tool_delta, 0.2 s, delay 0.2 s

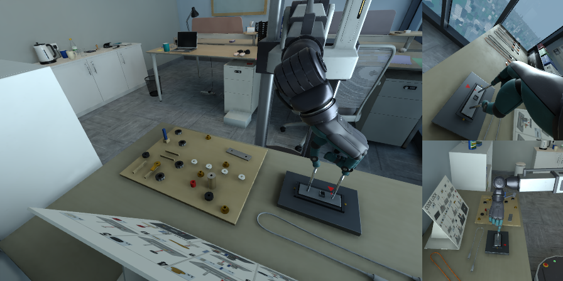R 256 318 315, -1 100 1, 89 2 -46, 22, tips 15 18 122, 15 77 123, 6 34 81, -8 29 75, -18 31 66. Base. Camera 443, -3 59 81, 100 6 0

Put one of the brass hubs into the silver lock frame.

R501500496500500500502t500499500i500501500m500502506r500502504l500502503 B500500500
